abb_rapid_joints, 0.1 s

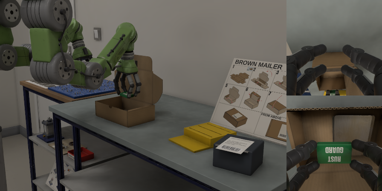R joints -21 3 58 60 107 165 36, 512 -17 123, 3 6 -100, -3 100 6, 51, tips 19 -33 147, 18 34 147, -18 33 146, -18 -33 146. L joints 23 -10 84 42 97 -161 -120, 503 275 154, 9 -37 -92, 100 3 9, 23, tips 19 20 146, 18 -20 146, -18 -20 146, -18 20 146. Torso joints 758. Base. Camera -387 -1193 462, 63 74 -23, 76 -64 -1
T_ROB_R: MoveAbsJ [-21.3,3.0,58.4,59.9,107.4,165.2,35.8], vmax, fine, tool0;
T_ROB_R: g_MoveTo 51.2;
T_ROB_R: Set_thumb [18.8,-33.1,146.5];
T_ROB_R: Set_index [18.4,34.1,146.5];
T_ROB_R: Set_middle [-18.4,33.2,146.1];
T_ROB_R: Set_ring [-18.4,-33.0,146.1];
T_ROB_L: MoveAbsJ [23.2,-10.3,84.1,42.2,96.7,-160.9,-119.9], vmax, fine, tool0;
T_ROB_L: g_MoveTo 23.3;
T_ROB_L: Set_thumb [18.7,19.7,146.5];
T_ROB_L: Set_index [18.4,-19.6,146.3];
T_ROB_L: Set_middle [-18.4,-20.1,146.3];
T_ROB_L: Set_ring [-18.4,19.5,146.4];
Set_torso [757.5];
Set_base [0.0,0.0,0.0];

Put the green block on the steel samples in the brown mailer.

T_ROB_R: MoveAbsJ [-26.0,12.7,45.0,61.5,110.3,162.1,43.3], vmax, fine, tool0;
T_ROB_R: g_MoveTo 36.3;
T_ROB_R: Set_thumb [18.7,-24.5,145.0];
T_ROB_R: Set_index [18.4,21.1,144.4];
T_ROB_R: Set_middle [-18.4,21.2,143.8];
T_ROB_R: Set_ring [-18.4,-20.6,143.7];
T_ROB_L: MoveAbsJ [23.2,-10.3,84.1,42.1,96.8,-160.9,-119.9], vmax, fine, tool0;
T_ROB_L: Set_thumb [18.6,20.0,146.2];
T_ROB_L: Set_index [18.4,-19.7,146.2];
T_ROB_L: Set_middle [-18.4,-20.4,146.4];
T_ROB_L: Set_ring [-18.4,19.9,146.5];
Set_base [0.2,0.0,0.0];
